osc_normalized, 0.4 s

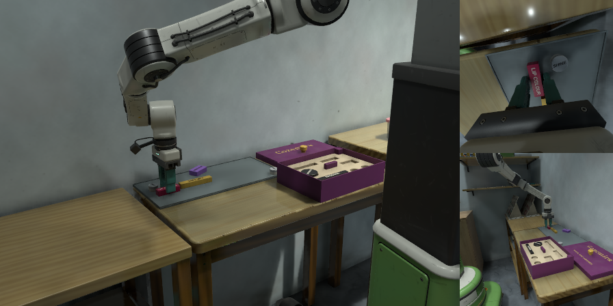R 691 270 28, -1 1 -100, 98 20 0, 30. Base. Camera -523 523 535, 89 -33 -31, -36 -93 -2

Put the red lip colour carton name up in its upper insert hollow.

[0.000, 0.000, 0.000, 0.000, 0.000, 0.000, 0.64, 0.000, 0.000, 0.000]
